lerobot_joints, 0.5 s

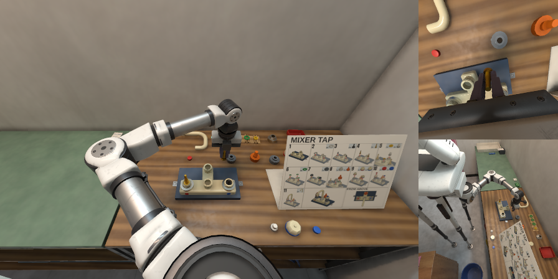R joints -62 90 88 114 90 92 116, 692 39 917, 1 1 -100, 20 -98 -1, 13. Torso joints 645. Base. Head 11 45. Camera 250 16 1440, 70 14 -70, 20 -98 0
{"j1.pos": -61.6, "j2.pos": 90.2, "j3.pos": 87.9, "j4.pos": 113.9, "j5.pos": 89.8, "j6.pos": 91.9, "j7.pos": 116.4, "grip.pos": 12, "t1.pos": 645.2, "forward.pos": 0.0, "left.pos": 0.0, "turn_left.pos": 0.0, "pan.pos": 11.3, "tilt.pos": 44.6}

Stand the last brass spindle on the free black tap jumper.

{"j1.pos": -66.9, "j2.pos": 90.1, "j3.pos": 85.3, "j4.pos": 132.4, "j5.pos": 87.0, "j6.pos": 93.8, "j7.pos": 103.2, "grip.pos": 0, "t1.pos": 651.2, "forward.pos": 0.0, "left.pos": 0.0, "turn_left.pos": 0.0, "pan.pos": 11.4, "tilt.pos": 44.6}
